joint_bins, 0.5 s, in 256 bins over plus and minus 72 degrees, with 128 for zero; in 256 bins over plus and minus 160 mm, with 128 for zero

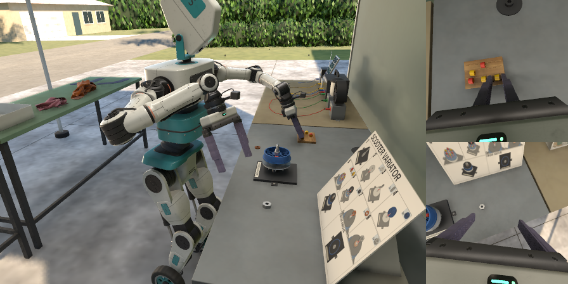R joints 72 73 -53 125 -105 98 62, 449 -353 189, 41 -11 -91, -27 -96 0, 126. L joints 71 62 -80 109 -123 75 64, 532 324 38, 41 10 -91, 22 -97 0, 28. Torso joints 369. Base. Camera 781 -1136 625, -43 81 -40, 89 45 -3

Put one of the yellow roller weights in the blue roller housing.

128 128 128 128 128 128 128 250 128 128 128 127 128 128 128 0 128 128 128 128
